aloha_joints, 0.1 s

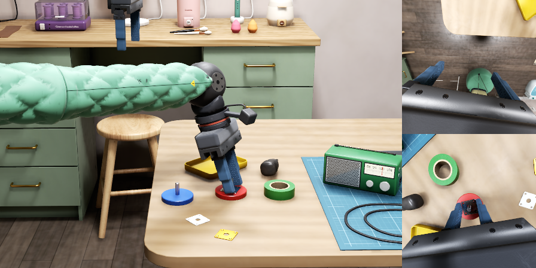R joints 85 11 -95 65 71 -76 70, 1000 55 25, 30 -7 -95, -22 -98 0, 33. L joints 98 65 -87 112 97 -98 48, 698 381 242, 0 0 -100, 0 -100 0, 110. Torso joints 577. Camera 1163 -1177 555, -17 93 -32, 98 18 0
[1.713, 1.138, -1.524, 1.963, 1.687, -1.707, 0.835, 1.00, 1.486, 0.197, -1.657, 1.129, 1.240, -1.318, 1.220, 0.30, 0.577]

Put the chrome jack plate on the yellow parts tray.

[1.708, 1.141, -1.527, 1.968, 1.682, -1.700, 0.836, 1.00, 1.493, 0.198, -1.657, 1.132, 1.247, -1.321, 1.220, 0.21, 0.582]
